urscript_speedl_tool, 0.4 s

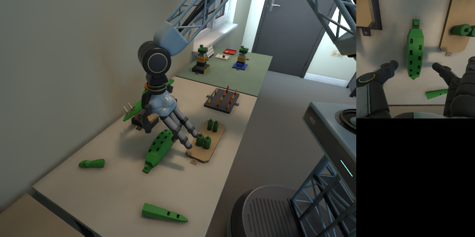R -52 470 519, 4 100 -2, 90 -5 -44, 88, tips 0 -57 176, 30 125 157, 0 54 178, -30 124 157. Base. Camera 569, 2 61 79, 100 -2 0

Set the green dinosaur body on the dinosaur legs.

speedl(in_tool([0.000, -0.004, 0.092, 0.01, 0.01, -0.01]), a=5)
rq_move(132)
set_thumb([0.000, 0.014, 0.000])
set_index([0.000, 0.000, 0.000])
set_middle([0.000, -0.016, 0.000])
set_ring([0.000, 0.000, 0.000])
set_base([0.000, 0.000, 0.000])
